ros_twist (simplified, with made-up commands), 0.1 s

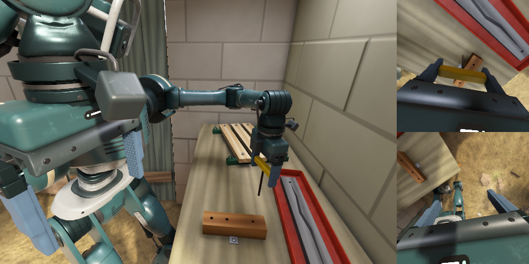R 320 -252 1161, 0 0 -100, 0 -100 0, 110. L 480 133 989, 0 1 -100, 59 -80 -1, 89. Base. Camera 496 -360 1322, -38 83 -41, 91 42 0

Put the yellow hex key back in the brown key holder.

right_twist: {linear: {x: 0.000, y: 0.000, z: 0.000}, angular: {x: 0.00, y: 0.00, z: 0.00}}
right_gripper: {position: 0.110}
left_twist: {linear: {x: 0.020, y: -0.179, z: -0.031}, angular: {x: 0.03, y: 0.02, z: -0.77}}
left_gripper: {position: 0.079}
cmd_vel: {linear: {x: 0.000, y: 0.000}, angular: {z: 0.00}}
